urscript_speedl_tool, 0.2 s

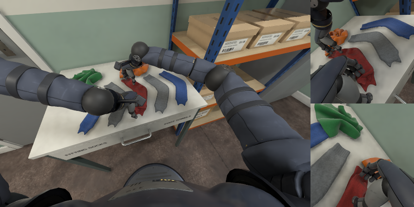R -147 392 478, -1 100 1, -72 -1 70, 51, tips 15 14 124, 21 80 126, 4 79 125, -13 80 122, -28 82 109. L -83 391 268, 18 98 0, -11 2 -99, 50, tips 15 -14 125, 21 -79 126, 3 -79 125, -13 -80 122, -28 -82 109. Base. Head -5 52. Camera 1227, 0 79 62, 100 0 0

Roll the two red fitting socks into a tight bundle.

speedl(in_tool([0.000, 0.002, -0.096, 0.00, 0.00, 0.00]), a=5) # right
rq_move(121) # right
set_thumb([0.000, 0.000, 0.000]) # right
set_index([0.000, 0.000, 0.000]) # right
set_middle([0.000, 0.000, 0.000]) # right
set_ring([0.000, 0.000, 0.000]) # right
set_little([0.000, 0.000, 0.000]) # right
speedl(in_tool([-0.020, 0.019, -0.102, 0.00, 0.16, -0.01]), a=5) # left
rq_move(122) # left
set_thumb([0.000, 0.000, 0.000]) # left
set_index([0.000, 0.000, 0.000]) # left
set_middle([0.000, 0.000, 0.000]) # left
set_ring([0.000, 0.000, 0.000]) # left
set_little([0.000, 0.000, 0.000]) # left
set_base([0.000, 0.000, 0.00])
set_head([0.00, 0.00])
